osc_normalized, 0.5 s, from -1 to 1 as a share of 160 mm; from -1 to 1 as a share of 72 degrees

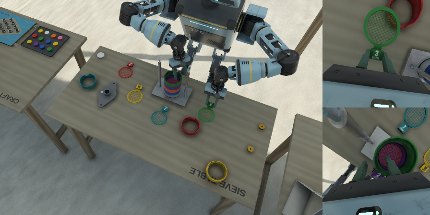R 439 -23 142, 18 19 -96, 76 -65 1, 53. L 506 198 79, 26 0 -97, 0 -100 0, 35. Base. Camera 1297 247 1241, -48 -22 -85, -42 91 1

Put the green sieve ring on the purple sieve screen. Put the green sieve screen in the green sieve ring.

[-0.001, 0.002, 0.069, 0.000, 0.000, 0.000, 0.04, -0.173, -0.179, 0.176, 0.000, 0.000, 0.000, 0.55, 0.000, 0.000, 0.000]
